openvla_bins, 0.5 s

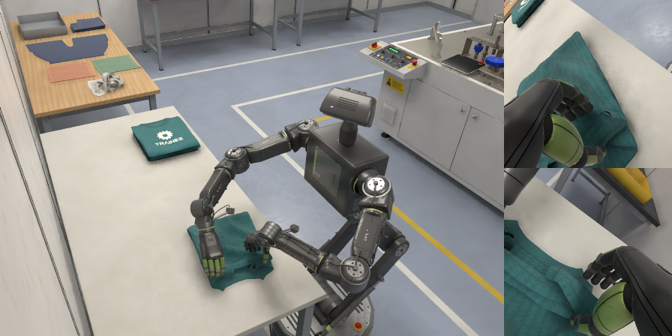R -129 356 1594, -2 83 55, 37 52 -77, 51, tips 15 14 124, 21 80 126, 4 80 125, -13 80 122, -28 82 110. L 34 322 1647, -1 83 55, 38 52 -77, 50, tips 15 -14 125, 21 -79 126, 4 -79 125, -12 -80 122, -28 -82 109. Base. Camera 1274, 2 -81 -58

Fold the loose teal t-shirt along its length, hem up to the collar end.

137 116 144 102 135 115 135 128 128 128 128 128 128 128 128 128 128 128 128 128 128 128 124 125 131 108 134 118 133 128 128 128 128 128 128 128 128 128 128 128 128 128 128 128 128 128 128
